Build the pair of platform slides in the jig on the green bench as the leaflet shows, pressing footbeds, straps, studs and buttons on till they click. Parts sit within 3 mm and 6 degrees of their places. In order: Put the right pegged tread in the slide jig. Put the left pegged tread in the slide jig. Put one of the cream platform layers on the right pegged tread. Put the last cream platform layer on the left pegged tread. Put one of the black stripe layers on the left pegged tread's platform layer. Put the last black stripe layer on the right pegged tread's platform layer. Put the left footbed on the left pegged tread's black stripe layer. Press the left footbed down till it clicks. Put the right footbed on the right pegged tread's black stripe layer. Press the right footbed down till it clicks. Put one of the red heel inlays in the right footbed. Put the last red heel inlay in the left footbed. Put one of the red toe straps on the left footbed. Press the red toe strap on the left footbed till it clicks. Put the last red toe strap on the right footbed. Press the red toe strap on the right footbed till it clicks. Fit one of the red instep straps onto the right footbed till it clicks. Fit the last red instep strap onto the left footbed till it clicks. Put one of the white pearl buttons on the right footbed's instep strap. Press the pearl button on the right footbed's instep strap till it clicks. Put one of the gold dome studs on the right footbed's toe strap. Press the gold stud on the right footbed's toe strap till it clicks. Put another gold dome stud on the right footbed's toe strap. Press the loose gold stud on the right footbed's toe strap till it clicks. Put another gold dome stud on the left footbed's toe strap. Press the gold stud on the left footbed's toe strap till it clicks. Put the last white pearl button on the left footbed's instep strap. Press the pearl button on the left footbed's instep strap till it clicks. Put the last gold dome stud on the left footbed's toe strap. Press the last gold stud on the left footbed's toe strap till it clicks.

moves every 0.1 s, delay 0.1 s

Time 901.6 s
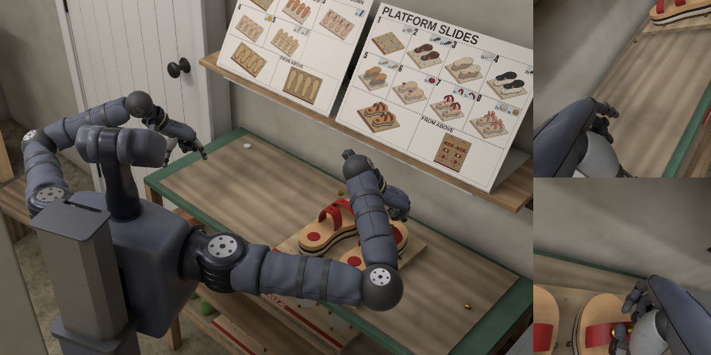C536 R577772570500600500596500528008t518531607i518563608m506544574r490540566l478539560e556743484 L441768636500600500404500471072t515512623i515395623m506457574r490459566l478461560e343749627

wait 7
R499495503501500499500
R499490507502500497500t500496500i500504500
R497493516503500495500
R496500527504500492500
R495503539506500490500e505496528
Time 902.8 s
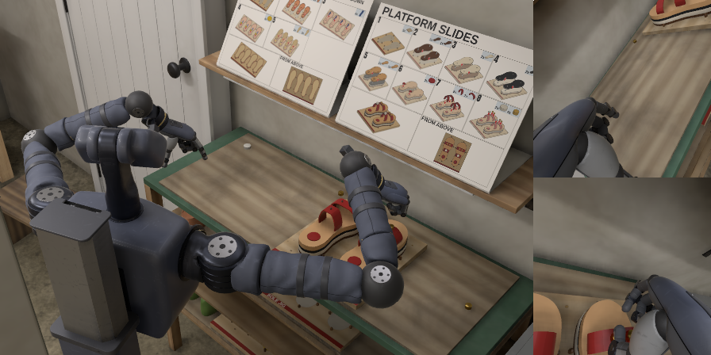C536 R576770575505600503596494528013t517528607i518567608m506544574r490540566l478539560e557743489 L441768636500600500404500471072t515512623i515395623m506457574r490459566l478461560e343749627

R493504548508500491500e505496535
R487507550507501493500e504497542
R481511549504502496500e501497549
R475515548500502500500
